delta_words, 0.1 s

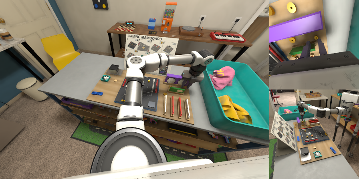R 361 479 423, 0 100 0, 97 0 -26, 26. Base. Camera 1370, 0 77 63, 100 0 0

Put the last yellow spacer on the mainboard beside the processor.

R right 7 down 14 near 2 cw 2 B500500500
